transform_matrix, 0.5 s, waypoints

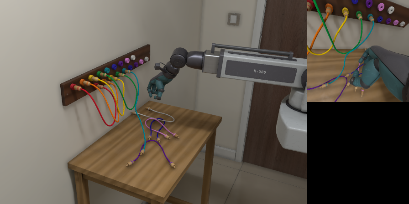R 669 105 205, 6 34 -94, 79 -60 -16, 12, tips 17 26 104, 17 69 105, 6 36 86, -8 32 78, -18 32 69. Base. Camera 149 1295 784, 36 -83 -42, -91 -40 1
matrix: 0.614 0.787 0.064 0.669 0.727 -0.595 0.342 0.105 0.307 -0.164 -0.937 0.205; gripper: 0.012; thumb: 0.017 0.026 0.104; index: 0.017 0.069 0.105; middle: 0.006 0.036 0.086; ring: -0.008 0.032 0.078; little: -0.018 0.032 0.069
base: 0.000 0.000 0.000

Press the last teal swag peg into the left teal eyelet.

matrix: 0.087 0.991 -0.103 0.615 0.971 -0.062 0.229 0.162 0.221 -0.120 -0.968 0.123; index: 0.017 0.069 0.106; little: -0.018 0.033 0.070
